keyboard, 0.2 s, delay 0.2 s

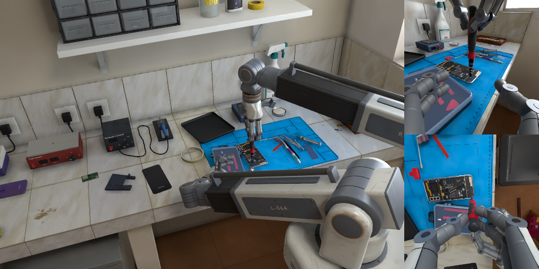R 120 748 1008, 1 100 0, 27 0 -96, 6, tips 0 -13 145, 12 12 146, -12 10 147. L 76 831 950, 65 22 73, 75 0 -66, 69, tips 0 44 145, 12 -42 147, -12 -43 147. Camera 896, -4 59 81, 100 7 0

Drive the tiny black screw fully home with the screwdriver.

R> f1 x6
